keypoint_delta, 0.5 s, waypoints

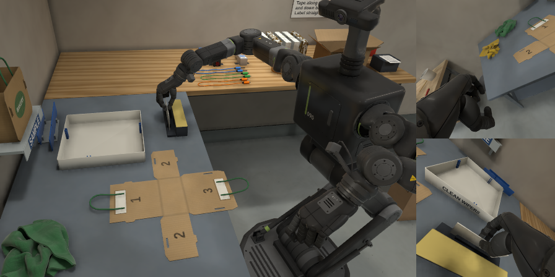R -139 718 1234, 0 100 0, -98 0 -19, 0, tips 15 40 124, 24 52 125, 6 53 125, -10 40 59, -21 40 54. L 249 596 474, 0 100 0, 93 0 38, 18, tips 17 -24 107, 17 -70 107, 6 -44 75, -10 -40 66, -22 -39 60. Base. Camera 799, 3 58 82, 100 -5 0

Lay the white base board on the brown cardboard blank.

R505440487496500497496499497t501510497i499495498m500496498r500501497l500502497 L500500500504500502496500498t500500500i500500500m499500500r500500500l500500500 B500500500
